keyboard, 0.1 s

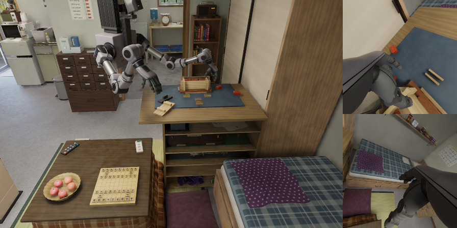R -119 523 1128, 0 100 0, 88 0 -48, 96, tips 15 -12 123, 26 105 124, 5 106 125, -16 106 122, -40 102 103. L 346 754 1841, -22 97 7, -96 -23 17, 51, tips 15 -1 124, 25 -91 126, 5 -43 74, -11 -40 66, -27 -37 59. Base. Camera 914, 0 52 85, 100 1 0

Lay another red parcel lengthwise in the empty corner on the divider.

L> x1 B -1 29 -3.2
